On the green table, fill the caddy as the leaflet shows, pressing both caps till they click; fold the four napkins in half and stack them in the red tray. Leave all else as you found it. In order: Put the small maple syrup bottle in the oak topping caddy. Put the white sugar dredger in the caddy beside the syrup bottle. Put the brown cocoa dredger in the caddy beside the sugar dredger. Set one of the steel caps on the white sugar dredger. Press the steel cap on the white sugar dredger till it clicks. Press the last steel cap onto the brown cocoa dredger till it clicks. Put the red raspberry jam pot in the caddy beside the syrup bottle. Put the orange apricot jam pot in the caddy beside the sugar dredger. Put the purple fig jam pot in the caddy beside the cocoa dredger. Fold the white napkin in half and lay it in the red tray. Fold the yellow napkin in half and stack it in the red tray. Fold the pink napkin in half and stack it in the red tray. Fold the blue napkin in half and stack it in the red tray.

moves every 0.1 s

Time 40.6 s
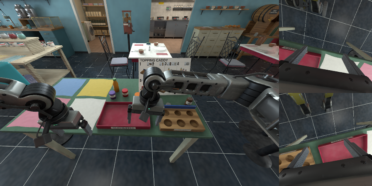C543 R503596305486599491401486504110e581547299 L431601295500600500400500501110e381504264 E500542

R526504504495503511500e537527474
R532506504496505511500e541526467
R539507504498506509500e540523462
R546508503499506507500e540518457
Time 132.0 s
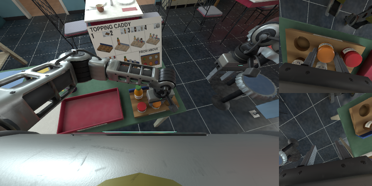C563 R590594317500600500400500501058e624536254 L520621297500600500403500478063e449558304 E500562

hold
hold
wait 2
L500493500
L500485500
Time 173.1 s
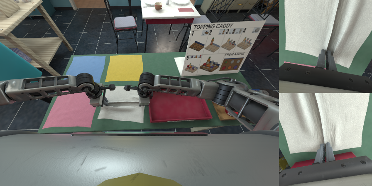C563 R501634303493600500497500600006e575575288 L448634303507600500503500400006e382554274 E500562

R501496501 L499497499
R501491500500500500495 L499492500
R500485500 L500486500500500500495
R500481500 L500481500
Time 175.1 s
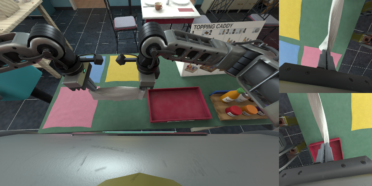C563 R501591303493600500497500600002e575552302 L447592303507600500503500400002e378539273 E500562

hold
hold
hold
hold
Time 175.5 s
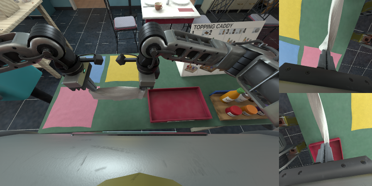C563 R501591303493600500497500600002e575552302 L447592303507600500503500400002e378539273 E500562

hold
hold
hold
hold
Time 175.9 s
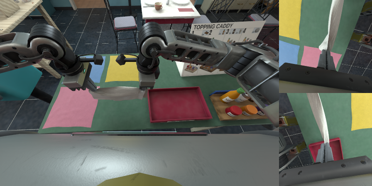C563 R501591303493600500497500600002e575552302 L447592303507600500503500400002e378539273 E500562

hold
hold
hold
R503500502 L503500502
R507500503 L507500503
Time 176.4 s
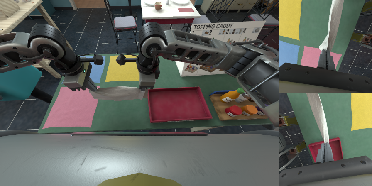C563 R502592304493600500497500600002e576552302 L448592303507600500503500400002e378539274 E500562

R511500505 L512499505
R515500507 L515499507
R519500508 L519500508
R523500510 L522500509
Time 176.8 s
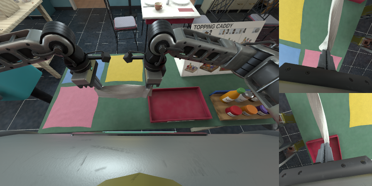C563 R508591306493600500497500600002e582551300 L454592306507600500503500400002e383541281 E500562

R527500512 L526500512e521502525
R529500513 L529499514
R530500514 L531499514
R531499514 L531499513
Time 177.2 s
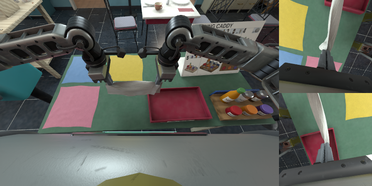C563 R520591312493600500497500600002e593549294 L466592311507600500503499400002e393542292 E500562

R532499514 L531499513
R531500514 L531500513
R531500514 L531500513
R531500514 L531499514
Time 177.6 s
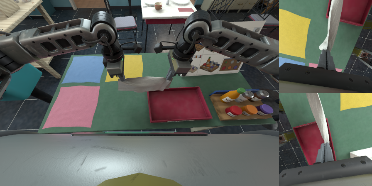C563 R533591318493600500497500600002e602547287 L480592316507600500503499400002e406543300 E500562

R531500514 L531499514
R531500513 L531499513
R531500514 L531500513
R530499514 L531500513
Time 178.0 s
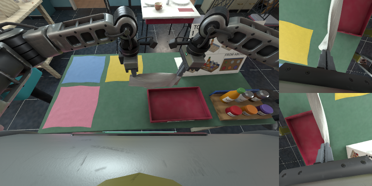C563 R547591323493600500497500600002e609544281 L494591322507600500503499400002e420543306 E500562

R531499514 L531500514
R531500514 L530499514
R531500514 L531499513
R531500513 L531500513
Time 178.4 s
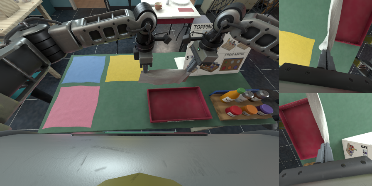C563 R560591329493600500497500600002e613542276 L507591328507600500503499400002e434542309 E500562

R532501512 L531501512
R531504510 L531503510
R528510505 L529509504
R524516497 L524515496
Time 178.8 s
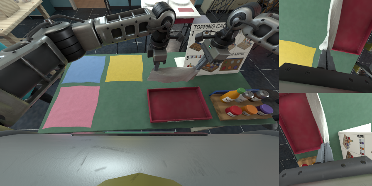C563 R574593333493600500497500600002e616541272 L520593332507600500503500400002e448542309 E500562

R516519486502500499500 L515520486502500500500
R508521478503500500500 L507522478504500500500
R503521474504500500500 L503521474505500499500
R501521473505500500500 L501521474505500500500
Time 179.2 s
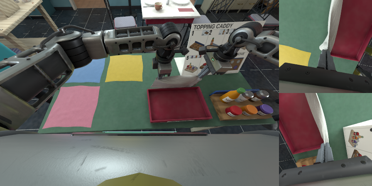C563 R578602325493600504497496600002e621541262 L525602324507600505503505400002e450547308 E500562

R501521473505500500500 L501521474505500500500
R501520474505500501500 L501521474505500500500
R501518477505500501500 L501518477504500500500
R500515481 L500514481503500501500
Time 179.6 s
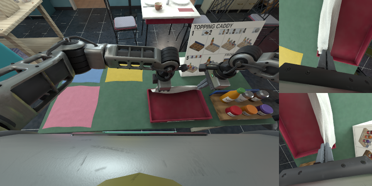C563 R579610314493599512497488599002e624538252 L525611313507599512503512401002e449552307 E500562

R500511486502500500500 L501511486
R500508490 L500508490501500500500
R501504495 L500504495
hold
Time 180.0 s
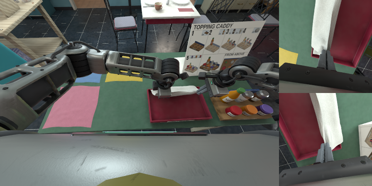C563 R579614310493599513497486599002e625537248 L525614308507599514503514401002e450554306 E500562

L500500500
hold
hold
hold
hold
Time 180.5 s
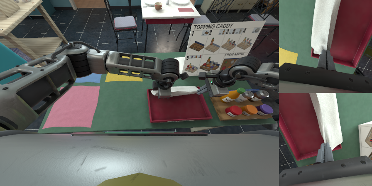C563 R579614310493599513497487599002e625537248 L525614308507599514503514401002e450554306 E500562

hold
hold
hold
hold
R500502497501500500500 L500502498501500500500
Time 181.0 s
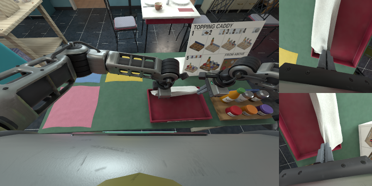C563 R579614310493599513497486599002e625537248 L525614308507599514503514401002e450554306 E500562

R500504495502500500500 L500504495502500500500
R500507491503500500500 L501507491502500500500
R500509489503500500500 L501509488503500500500
R501512486504501500500 L500512485505499500500
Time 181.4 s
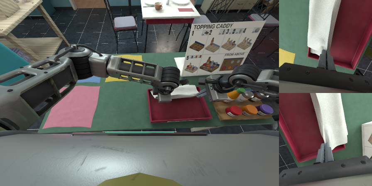C563 R579617306493598518497482598002e626536246 L525617304507598518503518402002e450555305 E500562

R501513484506500500500 L500513483506500500500
R501514482507500500500 L501514483506500501500
R501514482507500500500 L501514482506500501500
R501514482506500501500 L501514482507500500500
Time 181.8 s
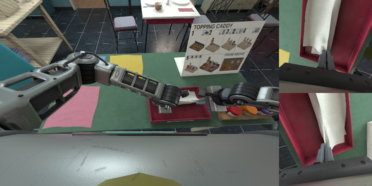C563 R579624298493596527497473596002e627533241 L525623296506596527503527404002e454559303 E500562

R501513482506500501500 L501513482506500500500
R500512484505500500500 L501512484505500500500
R500511486504500500500 L500511487504500501500
R500509489 L500509489
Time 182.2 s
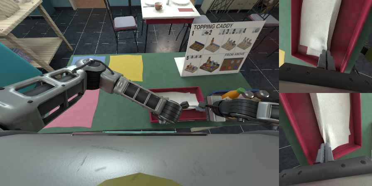C563 R579629291492594534498466594002e627531238 L526629290506594534503534406002e457563300 E500562

R500507491501500500500 L500508491501500500500
R501506493 L500506492
R501504495 L500504495
R501502497 L500502498
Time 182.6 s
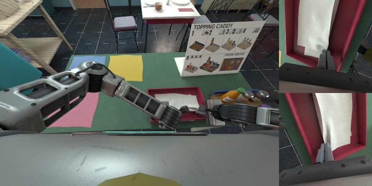C563 R579631289492594534497465594002e627531238 L526631287506594534503534406002e459565299 E500562

hold
hold
R500500500500500500518 L500499500500499500518
R500499500 L500498500
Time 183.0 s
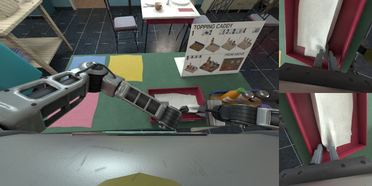C563 R579631289492594534497465594020e627531237 L526631287506594534503534406016e459565299 E500562

R500498500 L500497500
hold
hold
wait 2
R500495499 L500495499
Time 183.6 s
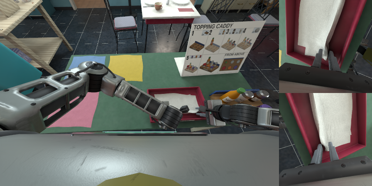C563 R579630288492594534497465594020e627531237 L526630287506594534504534406020e459564299 E500562

R500489497 L500490497
R500483495 L500484495
R501479495499500500500 L500479494
R503475499496500499500 L499474497496501500500
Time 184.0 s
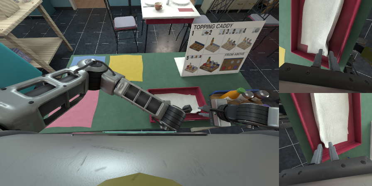C563 R579623287492594534497466594020e627525234 L526623285506594534504534406020e459562300 E500562

R504473503492500499500 L497472502492501500500
R503475508489500500500 L495476508489500500500
R504479511488500500500 L495480511488500500500
R504482512487500500500 L495482512488500499500
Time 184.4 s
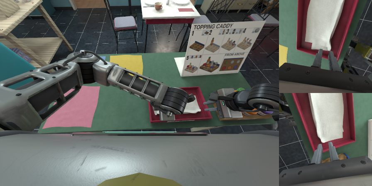C563 R581613290493598520497479598020e627522233 L524613288506598520503520402020e454558303 E500562

R504484512487500500500 L495482512488500499500
R503485511489500500500 L495484511489500500500
R503486510491500500500 L496487510491500500500
R503488508493500500500 L496489508494500500500
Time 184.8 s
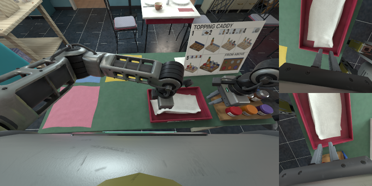C563 R583606294493600505497494600020e627527237 L522606292507600506503506400020e448555305 E500562

R502491507496500500500 L497491507496500500500
R501495504498500500500 L498494504
hold
R500500500
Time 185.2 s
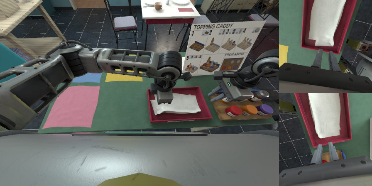C563 R584603296493600499497500600020e627529239 L521603294507600501503500400020e446554306 E500562

hold
L501501500500500500491
L502504501
L503509503500500501489
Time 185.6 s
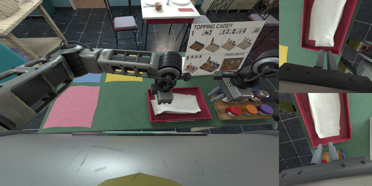C563 R583603296493600500497500600020e627529239 L522604295507600501503500400000e447554306 E500562

L506513504
L508517506500500501500
L509521508500500501500
L510525508500500502500
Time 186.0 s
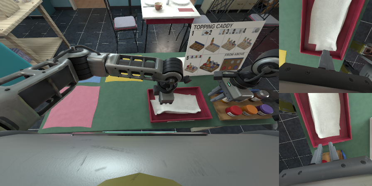C563 R583603296493600500497500600020e627529239 L524611297505600501503500400000e450556305 E500562

L510528507500500502500
L509528507500500502500
L506526504499500502500
L503523502
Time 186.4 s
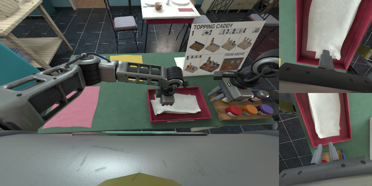C563 R583603296493600500497500600020e627529239 L528624300501600499503499400000e456560302 E500562

L501519501500500501500
L501516501
L500512500
L500508500
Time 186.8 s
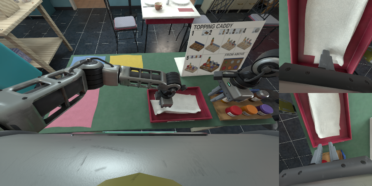C563 R583603296493600500497500600020e627529239 L529630300500600499503499400000e457563300 E500562

L500504500
hold
L500500500500500501500
hold
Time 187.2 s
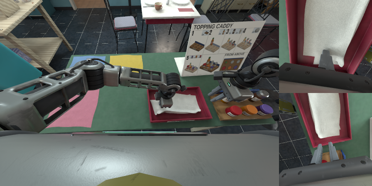C563 R583603296493600500497500600020e627529239 L529631300500600499503499400000e458563300 E500562

hold
L500500500
L500501500
L500502500
L500502500
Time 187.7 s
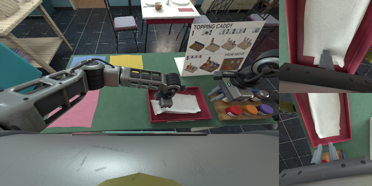C563 R583603296493600500497500600020e627529239 L529632300500600499503499400000e458563300 E500562

L500502500
L500502500
L500502500
L500502500
